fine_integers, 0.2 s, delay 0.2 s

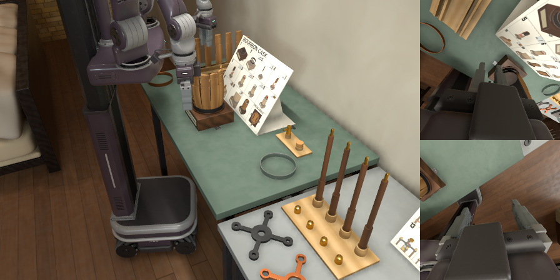R 249 -402 1108, 0 0 -100, 0 -100 0, 94. L 326 193 1044, 0 -2 -100, 75 -66 1, 24. Base. Camera 299 -1392 1684, 1 80 -60, 100 -4 -4
24925,-40215,110841,-31401,-3,14,9400,32576,19303,104369,28459,12846,-169,2406,0,0,0

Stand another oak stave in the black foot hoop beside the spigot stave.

24915,-40173,110860,-31423,-2,8,9400,30096,30787,102631,30130,8763,-118,2406,-2,-11,-1
